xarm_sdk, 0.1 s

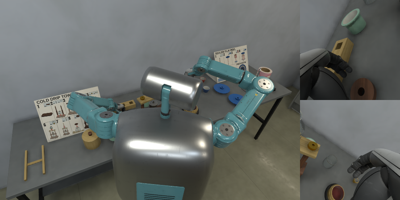R 483 -140 423, 0 -2 -100, 97 25 -1, 75, tips 15 2 124, 21 91 126, 4 91 125. L 539 321 50, 0 0 -100, -96 26 0, 78, tips 15 0 125, 21 -93 125, 4 -93 125. Base. Camera -472 20 1104, 75 6 -65, 9 -100 2
right.set_servo_cartesian([483.2, -140.3, 422.6, -179.6, 0.8, 104.7])
right.set_gripper_position(660)
right.move_thumb(14.9, 1.8, 124.5)
right.move_index(21.5, 91.4, 125.5)
right.move_middle(3.9, 91.2, 125.4)
left.set_servo_cartesian([538.7, 320.6, 50.1, 179.9, 0.0, -105.2])
left.set_gripper_position(687)
left.move_thumb(15.1, -0.2, 124.6)
left.move_index(21.4, -92.7, 125.3)
left.move_middle(3.5, -92.9, 125.1)
base.move(0.0, 0.0, 0.0)

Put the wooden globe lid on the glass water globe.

right.set_servo_cartesian([483.4, -140.0, 422.6, -179.5, 0.8, 104.7])
right.set_gripper_position(659)
right.move_thumb(15.0, 1.9, 124.5)
right.move_index(21.4, 91.6, 125.5)
right.move_middle(3.9, 91.4, 125.4)
left.set_servo_cartesian([538.7, 320.6, 31.1, 180.0, 0.0, -105.2])
left.set_gripper_position(690)
left.move_thumb(14.8, -0.3, 124.7)
left.move_index(21.4, -92.9, 125.3)
left.move_middle(3.6, -93.0, 125.1)
base.move(0.1, -0.1, 0.0)
